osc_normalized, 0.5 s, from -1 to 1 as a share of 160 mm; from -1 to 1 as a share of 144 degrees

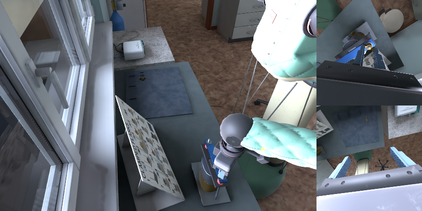R 633 -332 610, 0 0 -100, 0 -100 0, 110. L 548 501 225, 0 0 -100, 74 67 0, 24. Camera 792 831 882, -9 -72 -69, -99 17 -4

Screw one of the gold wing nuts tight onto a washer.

[0.000, 0.000, 0.000, 0.000, 0.000, 0.000, -1.00, -0.004, 0.001, -0.042, 0.000, 0.000, 0.308, 0.57]
